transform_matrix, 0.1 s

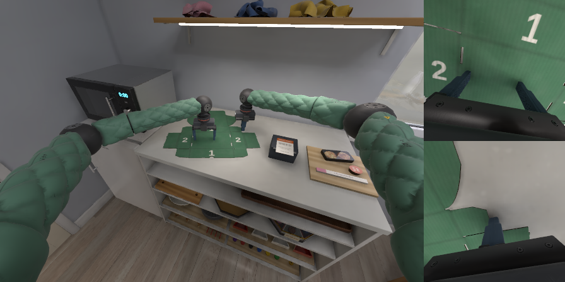R 964 -195 12, -1 0 -100, 0 -100 0, 0. L 866 41 15, 1 0 -100, 0 -100 0, 100. Base. Head 0 38. Camera 148 -1 561, 78 0 -62, 0 -100 0
right matrix: 1.000 -0.002 -0.005 0.964 -0.002 -1.000 0.002 -0.195 -0.005 -0.002 -1.000 0.012; gripper: 0.000
left matrix: 1.000 0.003 0.005 0.866 0.003 -1.000 0.000 0.041 0.005 0.000 -1.000 0.015; gripper: 0.100
base: 0.000 0.000 0.000
head: 0.000 0.662

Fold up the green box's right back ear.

right matrix: 1.000 -0.001 -0.005 0.964 -0.001 -1.000 0.004 -0.192 -0.005 -0.004 -1.000 0.014
left matrix: 1.000 0.001 0.000 0.865 0.001 -1.000 0.001 0.040 0.000 -0.001 -1.000 0.000
head: -0.001 0.665
